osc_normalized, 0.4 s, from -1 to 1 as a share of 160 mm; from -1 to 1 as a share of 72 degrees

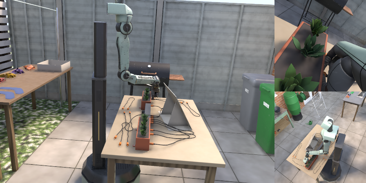R 417 219 28, -11 -6 -99, 37 92 -10, 0, tips 18 43 128, 24 68 132, 8 54 76, -14 52 67. Base. Camera -32 -1981 803, 12 95 -30, 99 -11 5

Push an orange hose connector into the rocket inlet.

[-0.018, 0.003, -0.003, 0.000, 0.000, 0.000, 1.00, 0.000, 0.000, 0.000, 0.000, 0.000, 0.000, 0.000, 0.000, 0.000, 0.000, 0.000, 0.000, -0.001, 0.000, 0.001]
